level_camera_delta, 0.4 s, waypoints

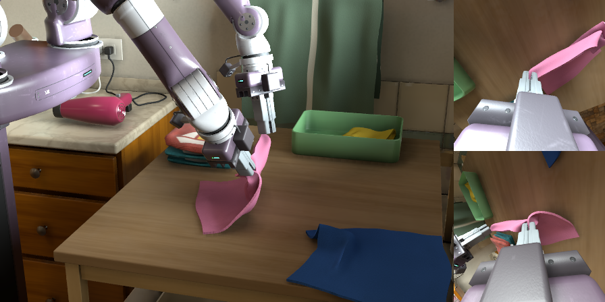R 31 455 1155, 38 78 51, -27 61 -74, 3. L 80 438 1340, 15 97 -19, -79 0 -61, 5. Base. Camera 1383, 0 34 94, 100 1 0

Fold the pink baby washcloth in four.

R503504495500497500497 L494504500500499500498 B500500500
